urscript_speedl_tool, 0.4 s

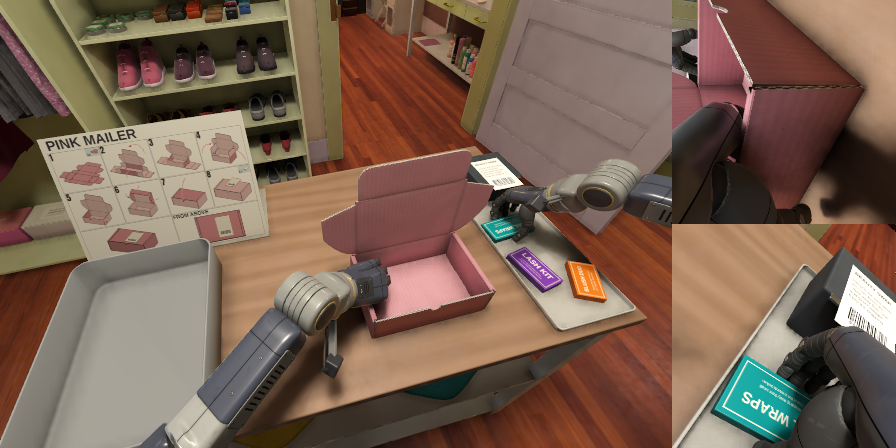R 381 565 502, -5 100 -2, -31 0 95, 56, tips 15 9 125, 21 81 125, 4 80 126, -12 83 122, -27 82 109. L 20 558 338, -17 79 59, -98 -8 -17, 40, tips 15 -19 124, 21 -74 125, 4 -74 125, -12 -75 122, -28 -77 109. Base. Camera 584, -4 73 68, 100 5 0

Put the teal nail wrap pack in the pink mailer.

speedl(in_tool([-0.001, 0.000, 0.000, 0.00, 0.00, 0.00]), a=5) # right
rq_move(154) # right
set_thumb([0.000, 0.001, 0.000]) # right
set_index([0.000, -0.004, 0.000]) # right
set_middle([0.000, -0.003, 0.000]) # right
set_ring([0.000, -0.021, 0.000]) # right
set_little([0.000, -0.015, 0.000]) # right
speedl(in_tool([0.000, 0.000, 0.000, 0.00, 0.00, 0.00]), a=5) # left
rq_move(150) # left
set_thumb([0.000, 0.000, 0.000]) # left
set_index([0.000, 0.000, 0.000]) # left
set_middle([0.000, 0.000, 0.000]) # left
set_ring([0.000, 0.000, 0.000]) # left
set_little([0.000, 0.000, 0.000]) # left
set_base([0.000, 0.000, 0.000])
